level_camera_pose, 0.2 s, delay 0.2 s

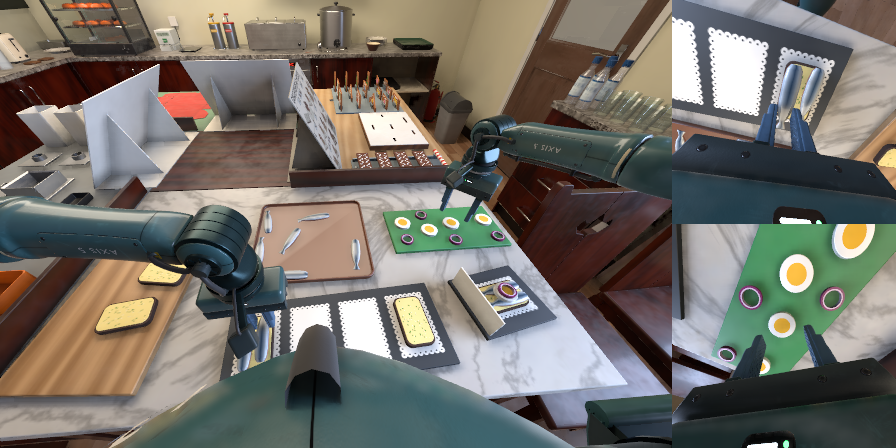R 314 415 462, 0 100 0, -76 1 65, 54. L -127 404 170, 2 100 0, -99 2 -13, 19. Base. Camera 469, 0 71 71, 100 0 0
R579604365500600500424501565054 L468601292502600500401502487019 B500500500

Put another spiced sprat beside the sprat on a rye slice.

R578605365 L468602292502600500401502487014
